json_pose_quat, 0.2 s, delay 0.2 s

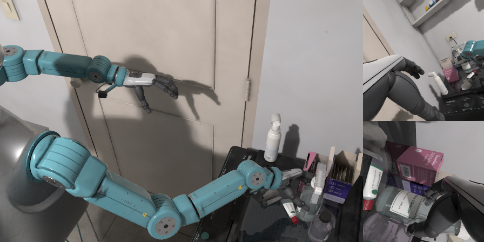R 372 -790 106, -20 -81 -55, 97 -24 0, 55, tips 15 10 124, 21 80 125, 5 80 125. L 443 -275 279, -1 -57 -82, -37 76 -52, 92, tips 15 7 124, 21 -101 125, 4 -101 125. Camera -331 -714 1090, 63 30 -71, 38 -92 -5
{"right": {"position": [0.372, -0.790, 0.106], "rotation": [0.294, 0.694, 0.541, -0.373], "gripper": 0.055, "thumb": [0.015, 0.010, 0.124], "index": [0.021, 0.080, 0.125], "middle": [0.005, 0.080, 0.125]}, "left": {"position": [0.443, -0.275, 0.279], "rotation": [0.062, 0.180, -0.937, 0.292], "gripper": 0.092, "thumb": [0.015, 0.007, 0.124], "index": [0.021, -0.101, 0.125], "middle": [0.004, -0.101, 0.125]}}

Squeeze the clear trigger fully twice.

{"right": {"position": [0.373, -0.796, 0.085], "rotation": [0.294, 0.694, 0.541, -0.374], "gripper": 0.040, "thumb": [0.019, 0.055, 0.111], "index": [0.020, 0.051, 0.118], "middle": [0.005, 0.065, 0.121]}, "left": {"position": [0.444, -0.275, 0.279], "rotation": [0.056, 0.179, -0.938, 0.290]}}
